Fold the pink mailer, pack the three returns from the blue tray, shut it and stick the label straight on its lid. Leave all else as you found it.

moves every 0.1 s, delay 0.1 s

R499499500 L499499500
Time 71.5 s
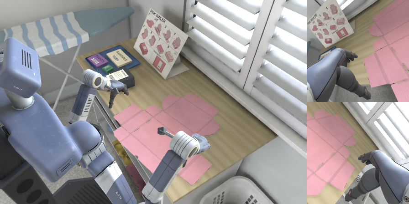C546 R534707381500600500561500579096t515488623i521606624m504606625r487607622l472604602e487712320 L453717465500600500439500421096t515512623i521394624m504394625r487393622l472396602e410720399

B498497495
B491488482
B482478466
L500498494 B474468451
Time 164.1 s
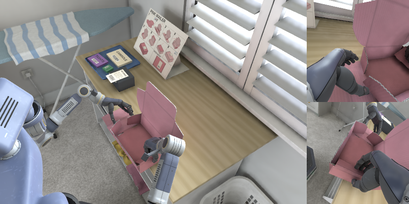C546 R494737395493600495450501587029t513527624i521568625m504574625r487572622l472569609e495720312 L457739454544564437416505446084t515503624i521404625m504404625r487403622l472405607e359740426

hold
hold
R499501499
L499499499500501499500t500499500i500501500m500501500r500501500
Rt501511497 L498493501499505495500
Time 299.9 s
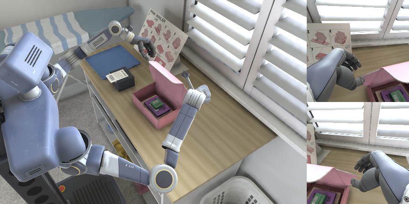C546 R542698455469577556586498550026t515526624i521567625m504567625r488568622l473569609e504693349 L492697527542576451422502437026t515474624i521433625m504432625r487432622l473431610e382697520

R494512509 L504513488500498500500
R495511507 L506513490
R496507504 L505508494
hold
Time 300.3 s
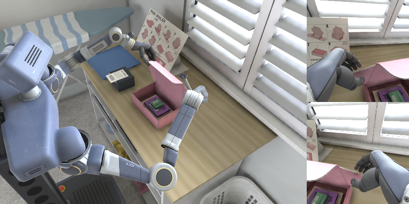C546 R540703459468577556586498551026t515526624i521567625m504567625r488568622l473569609e503696351 L495703523543576451423502436026t515474624i521433625m504432625r487432622l473431610e383701519

L499499499
Rt500504500i500496500m500496500r500496500l500496500 Lt500497500i500503500m500504500r500504500l499504500
Rt500505500r500495500l500495500 Lt500496500i500504500m500505500r500505500l499505500
Rt500505500i500495500m500495500r500495500l500495500 Li500504500m500505500r500505500l500506500
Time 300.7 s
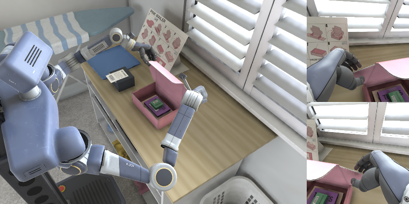C546 R540703459468577556586498551020t515529624i521564625m504565625r488565622l473566609e503696351 L494703523542576451423502436021t515471624i521435625m504436625r487436622l472434610e383701519

Rt500504500i500495500m500495500r500495500l500495500 Lt500496500i500504500m500505500r500505500l500506500
Rt500504500i500495500m500495500r500495500l500495500 Li500504500m500505500r500505500l500506500
Rt499504500i500495500m500495500r500495500l500495500 Lt500497500i500504500m500505500r500505500l500506500
Rt499504500i500495500m500495500r500495500l500495500 Lt500497500i500505500m500505500r500505500l500506500
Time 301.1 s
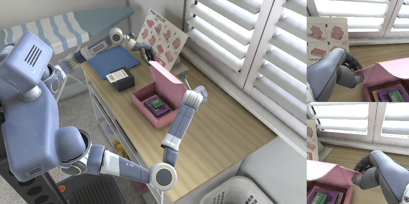C546 R540703459468577556586498551009t515534624i521558625m504558625r488558622l473560609e503696351 L494703523542576451423502436012t515467624i521440625m504442625r487442622l472441610e383701519

Rt500504500i500495500m500495500r500495500l500495500 Lt500496500i500505500m500505500r500505500l500506499
Rt500505500i500495500m500495500r500495500l500494500 Lt500496500i500505500m500505500r500505500
Rt500505500i500495500m500495500r500496500 Lt500496500i499505500m500505500r500504500l500502500
Rt501507498i500496499m500498499r500494500l500495500 Lt500499500m500501500r500501500l500501500
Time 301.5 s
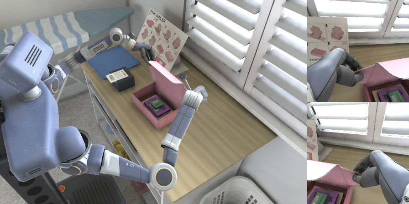C546 R540703459468577556586498551001t515538625i521553626m504553626r488553622l473553610e503696351 L494703523542576451423502436002t515464624i521446626m504448626r487447622l472447609e383701519

Rt503524489i499488494m501494496 Lt501484494i499507496m500504497r501503499l500502500
Rt506538478i498480489m501490494r501494497 Lt504468484i499515492m500508495r501505498
Rt506541474i498477487m501489493r501492496 Lt506459475i499520488m501512493r501507497
Rt506540475i497475487m500487494l500499500 Lt506462477
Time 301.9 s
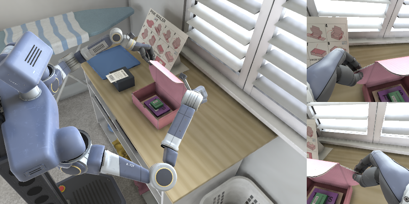C546 R540703459468577555586498551000t516541624i521553625m505553625r488549622l473550610e503696351 L495703523542576451423502436000t516460623i521448624m505448625r488448622l472449609e383701519

Rt505539475m500487493r501495498 Lt505462477i498522488m500512493l500501500
Ri498474486 Lm497512493r501506497
hold
hold
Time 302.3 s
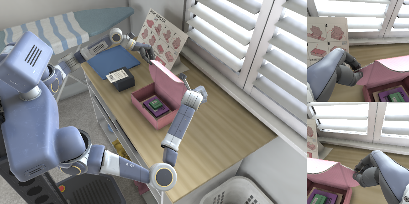C546 R540703459468577556586498551000t516541623i521553626m501552625r488548621l473549610e503696351 L494703523542576451423502436000t516460623i521448624m505448625r488449621l472450609e383701519

hold
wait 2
R499499498501501500500 L498499499500498500500
R496499497501508500500 L496499496500491500500
R492499495500515500500 L493499494500485500500
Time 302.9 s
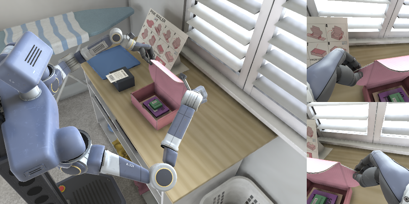C546 R540703459470577557587498549000t516541623i521553626m501552625r488548621l473549610e503696349 L494703523544576453425502434000t516460623i521448624m504449625r488449621l472450609e381701519

R490499494500518500500 L491499492500482500500
R490500494500519500500t504539476m504487493e500497496 L492499491500482500500e495498501
R488501495500519501500e501496499 L492500490500482501500
R487501495500518501500 L492500489500481501500
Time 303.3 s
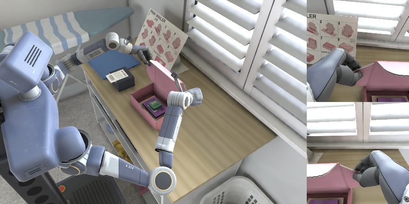C546 R536702457487577563597497524000t515541624i521552626m501552625r487549621l473549610e503695347 L491703520555577466445503417000t515460623i521448624m504449625r488449621l472450609e378701519

R487502495500518501500 L492500488500481500500
R486502496500519501500 L493501487499482500500
R484502498500519502500 L494501486499482500500
R483502500500519502500 L496501484499481500500e521495501
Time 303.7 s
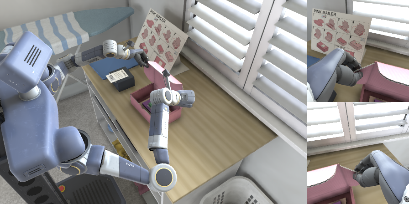C546 R531703455505577564600496497000t515541624i521552625m501552625r487549622l473549610e504695352 L488703516562577483470503405000t515460623i521449624m504448625r488448622l472450609e382701519

R482502503500518501500t504539476m504486492 L498501481499481500500e528492500
R481502507500517501500 L501501479499483500500
R480502510500514501500e500493533 L504501477500487500500
R481503511500509501500e499495527 L505502477500492501500
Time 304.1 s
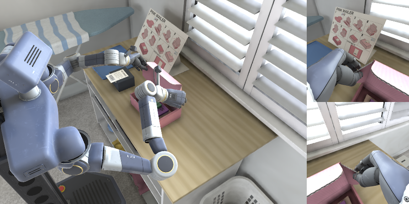C546 R525703456522577560595497469000t516541623i521553626m502551625r488547621l473549610e504692365 L487703510565576501498503400000t516459623i521447625m504449624r488452620l472450609e394699518

R482506507501504500500t502539476i498472484m503488493r500499500e498501516 L502504479500497500500t504463478i498525486m501511494r500501500
R482509502502500499500m502490494r500498499 L497507481501501498500
R482512498503499497500 L494511482503502496500t501464478i498525487m502509495
R483515495504499494500t500539476i498472486r500498499 L492513484504503494500i498525488r500501500
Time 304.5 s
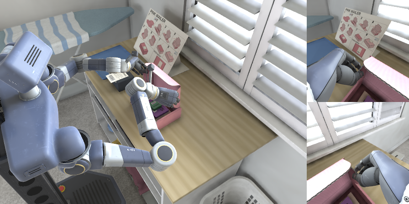C546 R519704457530574561592495461000t517541624i521555626m502549623r488544620l473549610e504694368 L485705504567574509507506400000t519459623i521444625m502451624r488454619l472450609e397701516

R483518494505499492500 L491516484505504493500e483515499
R484520494506500492500 L491519485506504491500t500465479i498527486e480515498
R485523493508502492500t499539476i498470484 L491522487506504491500
R486526493508504492500 L490525489506503491500t499465479i498529485r500501500
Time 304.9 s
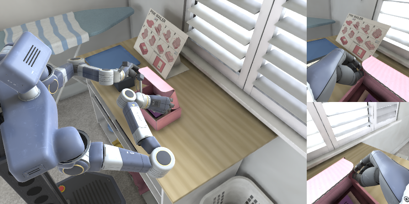C546 R513709453542562566589486457000t517541624i521555626m502549623r488543619l473549610e502701364 L480710500577562516508515401000t519459623i521444625m504450624r488455619l472450609e388707516

R489528494509506492500 L491527491507503490500
R491526495509507493500e486529501 L492526492507503491500t499472486i499521490m501507496e477512496
R495519497504504496500e489522501 L495519495503503496500t499490496i500507497m500502499
L500511498500502500500t499500500i500499500m500499500r500498500l500499500
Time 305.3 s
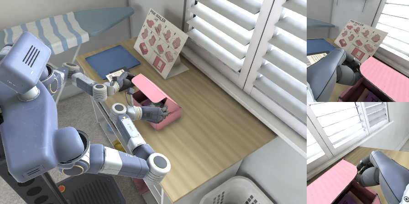C546 R509718450556545569582482445000t517541624i521554626m502549624r488542619l473549610e497711365 L475718497586547521510525404000t519460623i521445625m504450624r488456619l472450609e380713514

Rt499539476i498471484 L502506500t499501499i499498500m500497500r500497500l500497500
R501504501 Lt499502499i500497500m500495500r500495500l500496500
Lt499503500i500496500m500495501r500495500l500495500
Lt497511501i500490500m500488501r500487501l500486500
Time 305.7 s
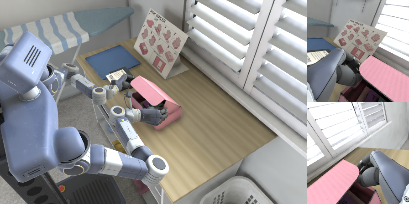C546 R509718450557544569581481445000t517541624i521554626m502549624r488542619l473549610e497712365 L476720497586547520509524403004t520462623i520441625m504447624r488452619l473446609e380713514

Lt496510501m500489501l500488500
Rt498539476 Lt497506501i500497500r499489502l500490500
Li501501500r499492502
Lt499500500
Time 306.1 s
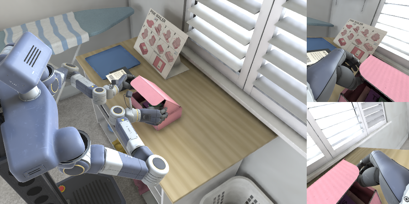C546 R509718450557544569581481445000t516541624i521554626m502549624r488542619l473549610e497712365 L476720497586548519508524403023t516472624i520433625m504435625r488438621l473433609e380713514

Lt499500500r500497500
hold
hold
Rt497539476 L497499498
L486497494
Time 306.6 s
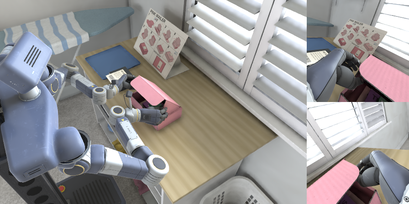C546 R509718450557544569581481445000t516541624i521554626m502549624r488542619l473549610e497712365 L476720497586548519508524403023t515472624i521435625m504435625r488434621l473432609e379713514

L473494493e479505497
L467491508e457500496
L467488524500501501500t500502500i500498500m500497500r500497500l500498500e443484499
L481484520500505506500e459471507
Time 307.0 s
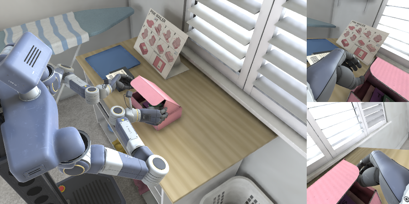C546 R509718450557544569581482445000t516541624i521554626m502549624r488542619l473549610e497712365 L464717499586548519508524403023t515472624i521435625m504435625r488434621l473432609e362711513

L496481509500509512500t500504500i500496500m500496500r500496500l500496500
Rt496539476i498470483 L505476504500511515500
L507472503501512515500t500504500i500496500m500497500r500497500l500496500e499457514
L507470501501512514500m500497500e501452513
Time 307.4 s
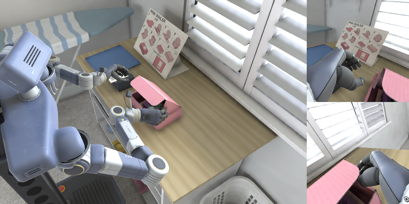C546 R509718450557544569581482445000t516541624i521554626m502550624r488542619l473549610e497711365 L462708503578563508490525404031t515476624i521430625m504430625r488430621l473428609e358694519

L508469501500512514500t500504500i500496500m500496500r500496500l500496500
L509471501499512514500
L509474500500512514500t500504500i500497500m500497500r500496500l500497500
L510479499500512514500t500511500i500489500m500489500r500489500l500490500
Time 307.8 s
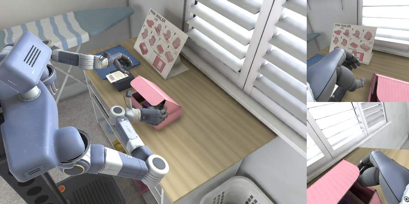C546 R509718450557544569581482445000t516541624i521554626m502550624r488542619l473549610e497712365 L465695504563578496467521408039t515480624i521426625m504426625r488425621l473423609e360676522

L511485498500512514500t500513500i500487500m500487500r500487500l500487500
L511490495500511514500
L511494491500511514500t500505500
L513495487500512514500e529491503
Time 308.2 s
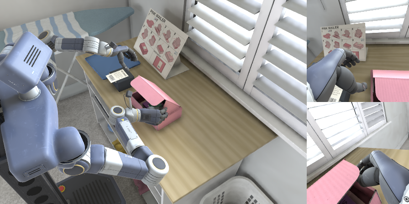C546 R509718450557544569581482445000t516541624i521554626m502550624r488542619l473549610e497712365 L470689502543589486448512416064t515492624i521413625m504413625r487413621l473410609e367665522

L515496485501512514500e538496502
L518497483501511514500e545500501
L520497481501511514500e547496497
L522497479500512514500
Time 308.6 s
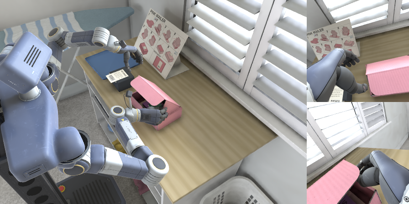C546 R509718450557544569581482445000t516541624i521554626m502550624r488542619l473549610e497712365 L476688495519596482432499427066t515494624i521413625m504413625r487412621l473410609e386664522

L523497479500512514500
L525497477501511514500
L527498476501511514500
L528498476501511514500
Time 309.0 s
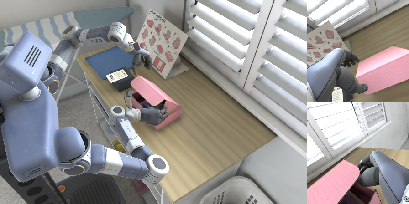C546 R509718450557544569581482445000t516541624i521554626m502549624r488542619l473549610e497712365 L486687485494598481422484440066t515494624i521413625m504413625r487412621l473410609e406658515

L526499477500511513500e543488474
Ri498469482m503491495 L515499485500507507500
L504499495
L499499501
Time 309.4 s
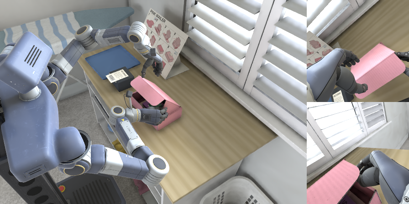C546 R509718450557544569582482445000t516540624i521554626m503550624r488542619l473549610e497712365 L494687477476596484418471451066t515494624i521413625m504413625r487412621l473410609e418655508

Rt496539475m502493496
R499500500500500500500
Rm501494497
Rm500495498
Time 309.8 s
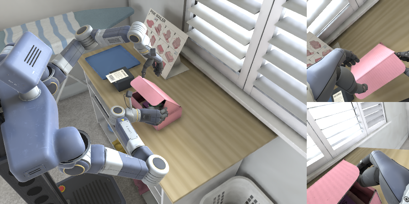C546 R509718450557543569581482444000t515540624i521554626m505551624r488542619l473549610e497712365 L494686477477596484418472450066t515494624i521413625m504413625r487412621l473410609e418655508

hold
R499499499500500500500
hold
hold
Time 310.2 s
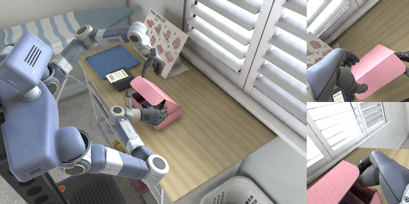C546 R509718450558543569581482444000t515540624i521554626m505551625r488542619l473549610e497712366 L494686477477596484418472450066t515494624i521413625m504413625r487412621l473410609e418655508

hold
R499500500t498538478i498472485 L498502499500500501500
Rt496520492i499485494m500498499 L496518497500499501500
Rt500499500i499500500m500501500 L495534495499498501500
Rt500499500i500501500m500502500r500502500l500502500 L495539496
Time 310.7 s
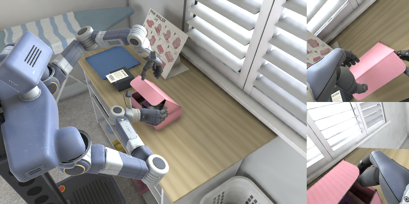C546 R509718450558543569581482444000t515539624i520554626m505551625r488542619l473549610e497712366 L493694476476596483419471449066t515494624i521413625m504413625r487412621l473410609e417659510

Rt500498500i500503500m500503500r500503500l500504500 L496536498500499501500e497518506
Rt499497499i500503499m500504500r499505500l500505500 L498526499e498509503
R498499498t499491500i500509499m500510500r499514502l499512500 L499514499
R491500488498498501500t500491500i501511499m500511500r499519502l499513500e494511490 L498506499
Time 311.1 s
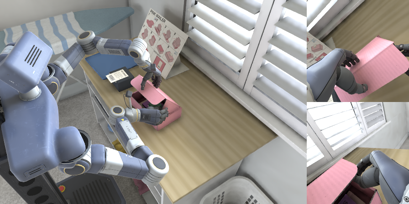C546 R509718450557544569581482444009t515535624i520560625m505557625r487550619l473556610e497712365 L492706476476595482420470449067t515495624i521413625m504412625r487412621l473410609e417664511

R487500477497498501500i501507500r500515502l500511500e487523479
R498495466t500497500i500502500m499504500r500509501l500507500e483526464 L499501499i499500500
R512491462500499501500t500506500i500497500m499496500r500497501l500494500e481522451
R518493477498494503500t500506500i500496500m499496500r500496500l500494500e488508455
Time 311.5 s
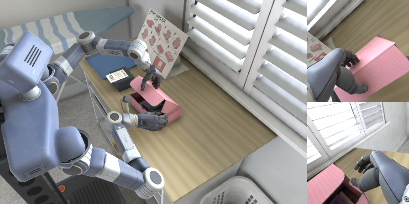C546 R508716436555547569583482447020t515530624i521566625m504564625r487564622l472566610e490722350 L492706476476595483420470448068t515495624i521413625m504412625r487412621l473410609e417664512

R518497499496488505500i500496500m500496500r500495500l500493499e498494468 Lt501498500
R521499514496484507500t500504500i500496500m500496500r500495500l500493499e505486478 L499501500499500500500m501500501
R527500520496484508500i500496500m500496500r500495500e509482484 Lt501498500
R531500523495484508500t500503500i500496500m500496500r500495500l500495500e512478490 Lt501497500
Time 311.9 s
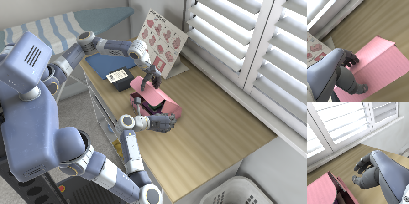C546 R518716440534555576594488467009t515536624i521560625m504558625r487557622l472556609e491717339 L492706476476595482420470449068t515495624i520412625m504412626r487412621l473410609e416664512

R532500525495484507500t500504500i500496500m500496500r500495500e514475495 Li501500500m500501500
R529500524496484507500t500504500i500496500m500496500r500495500e514474499
R525501523496483508500t500504500i500495500m500496500e514473502
R520502524495483508500t500504500i500495500m500496500e515473507 Lm500502500
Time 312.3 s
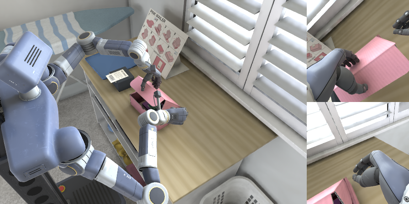C546 R530717451507563577600498492000t515540624i521555625m504554625r487551622l472553609e497706338 L492707476476595482420470449067t515494624i521412625m504412626r487412621l473410609e416664512

R515503527495484507500i500495500e515474515
R510505532496484507500t501510496i500495498m500498499e514477523 Lt500498501
R505506536496484507500t503526488i499486494m501494497
R500507538495484507500t504530485i498484492m501492496
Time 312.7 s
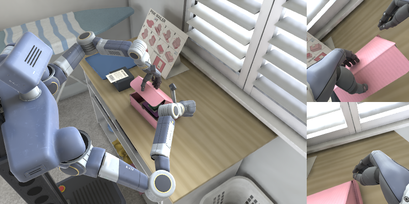C546 R534720464481568571598509517000t515545623i521553625m504551624r487550622l472553609e503696346 L492707476476595482420470449067t515494625i521412625m504412625r487412621l473410609e416664512

R496509539495484507500t503520491i499488495m500495498
R492510537495484508500t502509496i501492497m499498499 Lt500498500i500503501r500506500l500506500
R488511535495484507500t501500499i503496499m499500500 Lt500494499i500505500
R482515538496484507500t500498500i500498499m500501500e494500549 Lt500494500m500502500
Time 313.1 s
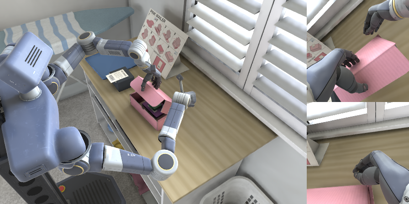C546 R531725480457569558589523539000t515546623i522554626m503550625r487550622l472553609e504694365 L492707476476595482420470449065t515493625i521413626m504412626r487417621l473416609e416664512

R478520540496484507500e489501554 L498500499501500499500m500503500r500502500
R479520533496486505500e486502550 L497503499505500494500t500495500i500505500m500505499r500503500l500502500
R482520523497489504500e485503538 L496505498508500489500
R484515510m500499500 L495507497510500487500t500495500i499505500m500504500r500503500l500503500
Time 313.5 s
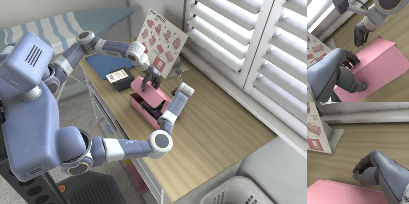C546 R522734494439567543576533556000t515544623i522554626m504551625r487550622l472553609e499694386 L492708476484598488417481447058t516489625i521417625m504416625r488420621l473418609e414664513

R486510500499499501500 L496509497511500487500t500494500i499505500r500503500l500503500
R492505496500500500500 L496509496511500487500t499494499i500505500m500503500r500503500l500503500
L496510497510500486500t499493499m500503500r500503500l500503500
Rt500502499 L496510497510500486500i500504500m500503500r500503500l500503500
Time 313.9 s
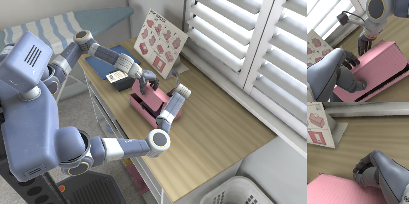C546 R518737494438566542575534556000t515544623i522554626m504550625r487550622l472553609e499696385 L491712475505600504416506446050t515485624i521421625m504420625r488423621l473421609e410665515

L496510498511500486500t500494500i500504500m500503500r500503500l500503500e499501500
Rt500502500i500497500 L497511498511500486500t500494500r500503500
L497511498511500486500l499502500
L497511497510500486500t501494500i500504500m500503500r500502500l499503500
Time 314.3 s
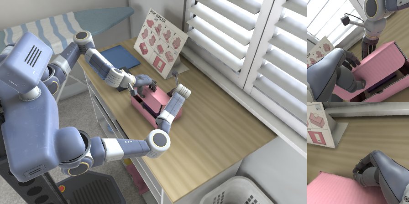C546 R518737494438566542575534556000t515544623i522554626m504550625r487550622l472553609e499696385 L490716475525595519420532449044t515482624i521424626m504423625r488427621l473424609e411667515

Ri499497499 L497511497510500486500e510509495
L497513497511500486500
L496515497511500487500i500503499
L495517496510500487500t501497499
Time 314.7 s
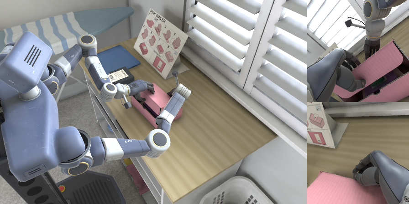C546 R518736494438566542575534556000t515544623i521554626m504551625r487550622l472553609e499696385 L489721474544584533429555456040t515480624i521426625m504425625r488428621l472427609e415672513

L494517495509500488500e517517490
L496511496506500492500
L499504498t500495500i500506500m500503500r500504500l500503500
Lt501495500
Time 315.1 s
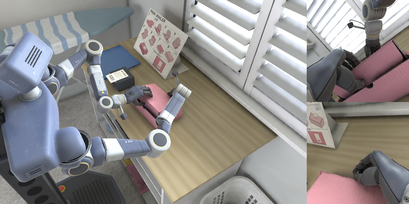C546 R518737494438567542575534556000t515544623i521554626m504551625r487550622l472553609e499696385 L488725473553575540436566461040t515480624i521425625m504425625r488429622l472428609e419676511

Ri500498499 Lr500503500
L500500500499500501500t501496500i500504500m500501500r500500499
L498499499495500505500t500498500i500501500m500500499r500499500l500499500
L496498499490500510500t500499500i500499500m500499500
